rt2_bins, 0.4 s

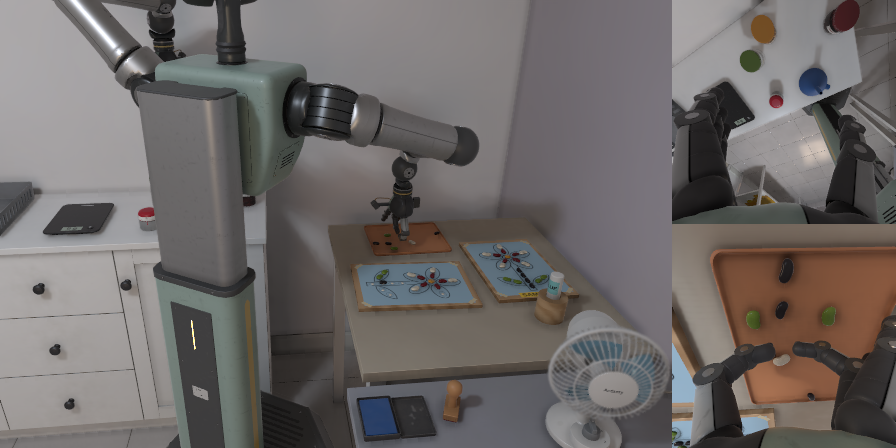R 514 -270 33, 4 2 -100, 81 59 4, 17, tips 0 -18 128, 23 102 130, 0 17 130, -23 99 133. L 341 443 427, 0 0 -100, 0 -100 0, 126, tips 0 76 145, 23 -74 147, 0 -74 147, -23 -74 147. Base. Camera -989 -733 839, 82 37 -44, 42 -91 1

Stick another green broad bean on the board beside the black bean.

0 153 163 126 128 131 134 219 128 128 128 128 128 128 128 128 128 128 128 127 128 128 128 128 128 128 0 128 128 128 128 128 128 128 128 128 128 128 128 128 128 128
